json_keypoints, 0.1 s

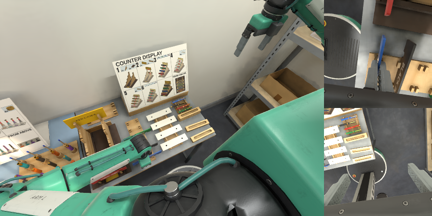R 437 -245 1254, 0 0 -100, 0 -100 0, 110. L 318 252 814, 0 0 -100, 100 6 0, 3. Base. Camera 120 272 1580, 49 -25 -83, -39 -92 5
{"right": {"points": [437.4, -244.7, 1374.5, 437.2, -179.6, 1254.5, 437.2, -309.6, 1254.4]}, "left": {"points": [318.0, 251.6, 934.4, 329.4, 252.3, 814.4, 306.4, 251.0, 814.4]}, "base": [0.0, 0.0, 0.000]}

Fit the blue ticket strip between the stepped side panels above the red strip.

{"right": {"points": [437.4, -244.7, 1374.4, 437.2, -179.6, 1254.5, 437.3, -309.6, 1254.4]}, "left": {"points": [318.6, 252.7, 950.7, 328.7, 253.3, 830.7, 308.8, 252.1, 830.7]}, "base": [0.1, 0.0, 0.000]}
